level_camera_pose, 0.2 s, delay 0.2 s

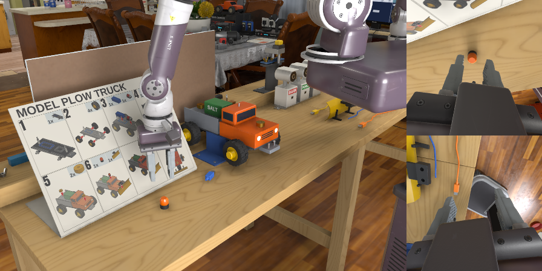R 654 358 1268, 0 100 1, 91 1 -41, 66. L -108 444 784, -1 100 0, 96 0 29, 35. Base. Camera 1329, -1 40 91, 100 2 0
R663590567500600501591501459066 L473611446499600500596500529035 B500500500

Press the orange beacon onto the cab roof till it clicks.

R664590567 L473613445499600500595501531034
